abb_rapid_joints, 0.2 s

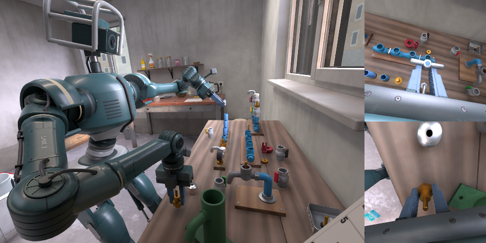R joints 64 38 -84 115 -113 89 -17, 373 -119 819, 0 -1 -100, 100 5 0, 27. L joints 77 68 -62 132 -124 85 62, 476 265 1063, 71 3 -71, 4 -100 0, 16. Torso joints 374. Base. Camera 579 -536 1222, -35 89 -28, 94 34 -9
T_ROB_R: MoveAbsJ [64.5,37.9,-84.4,114.7,-112.6,89.5,-16.6], vmax, fine, tool0;
T_ROB_R: g_MoveTo 27.2;
T_ROB_L: MoveAbsJ [77.3,67.6,-62.2,131.6,-123.6,84.9,62.4], vmax, fine, tool0;
T_ROB_L: g_MoveTo 16.0;
Set_torso [374.2];
Set_base [0.0,0.0,0.0];

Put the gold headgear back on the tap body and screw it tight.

T_ROB_R: MoveAbsJ [68.5,37.9,-81.4,116.9,-107.3,93.7,-16.4], vmax, fine, tool0;
T_ROB_R: g_MoveTo 0.2;
T_ROB_L: g_MoveTo 0.0;
Set_base [0.0,-0.1,0.0];
